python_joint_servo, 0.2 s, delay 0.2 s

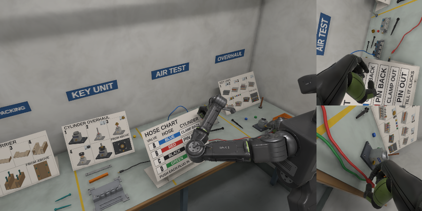R joints 31 53 -63 114 5 -89 55, 428 -334 33, -6 -51 -86, 99 -11 0, 2, tips 17 35 105, 18 58 107, 6 46 62, -10 43 55, -22 43 50. L joints 64 55 -46 121 55 -97 16, 472 271 289, 7 39 -92, -90 43 11, 12, tips 18 -28 106, 17 -66 108, 6 -43 74, -10 -40 66, -21 -39 60. Torso joints 472. Base. Camera -384 876 1055, 80 -30 -52, -38 -92 -5
right.servo_j([0.543, 0.931, -1.096, 1.991, 0.083, -1.552, 0.952])
right.gripper.move(0.002)
right.move_thumb(0.017, 0.035, 0.105)
right.move_index(0.018, 0.058, 0.107)
right.move_middle(0.006, 0.046, 0.062)
right.move_ring(-0.010, 0.043, 0.055)
right.move_little(-0.022, 0.043, 0.050)
left.servo_j([1.122, 0.959, -0.808, 2.117, 0.960, -1.701, 0.281])
left.gripper.move(0.012)
left.move_thumb(0.018, -0.028, 0.106)
left.move_index(0.017, -0.066, 0.108)
left.move_middle(0.006, -0.043, 0.074)
left.move_ring(-0.010, -0.040, 0.066)
left.move_little(-0.021, -0.039, 0.060)
torso.move(0.472)
base.move(0.000, 0.000, 0.000)

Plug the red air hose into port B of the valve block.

right.servo_j([0.536, 1.050, -1.123, 1.951, 0.070, -1.499, 0.942])
right.gripper.move(0.000)
right.move_thumb(0.019, 0.043, 0.101)
right.move_index(0.020, 0.050, 0.103)
right.move_ring(-0.010, 0.043, 0.054)
right.move_little(-0.021, 0.042, 0.051)
left.servo_j([1.087, 0.712, -0.998, 2.049, 0.705, -1.668, 0.416])
left.move_thumb(0.018, -0.028, 0.107)
left.move_little(-0.021, -0.039, 0.059)
